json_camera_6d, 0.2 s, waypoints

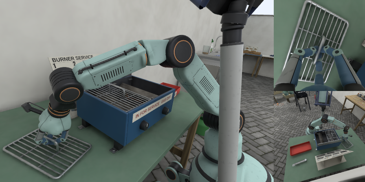R -302 171 533, -46 74 49, 50 -24 83, 0, tips 0 -8 145, 5 3 144, -7 2 145. Base. Camera 1173, 10 -93 -36
{"arm": {"position": [-0.302, 0.171, 0.533], "rotation": [-0.737, -0.624, 0.259, 0.499, -0.244, 0.831], "gripper": 0.000, "thumb": [0.000, -0.008, 0.145], "index": [0.005, 0.003, 0.144], "middle": [-0.007, 0.002, 0.145]}, "base": [0.000, 0.000, 0.000]}

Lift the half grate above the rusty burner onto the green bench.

{"arm": {"position": [-0.301, 0.169, 0.532], "rotation": [-0.737, -0.625, 0.259, 0.499, -0.244, 0.832], "gripper": 0.028, "thumb": [0.000, -0.021, 0.146], "index": [0.019, 0.011, 0.147], "middle": [-0.019, 0.011, 0.147]}, "base": [0.000, 0.000, 0.000]}
